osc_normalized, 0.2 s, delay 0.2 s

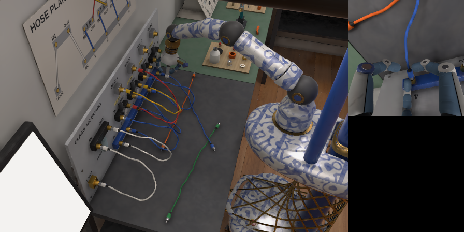R 703 -64 874, 16 3 -99, 54 83 11, 36, tips 0 -21 132, 19 11 133, -28 21 137. Base. Camera -54 1099 2029, 36 -59 -72, -86 -52 -1

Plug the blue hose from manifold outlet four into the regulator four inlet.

[-0.217, -0.045, 0.117, -0.005, 0.001, 0.107, 0.59, 0.000, 0.000, 0.000, 0.000, 0.000, 0.000, 0.035, -0.082, -0.024, 0.000, 0.000, 0.000]
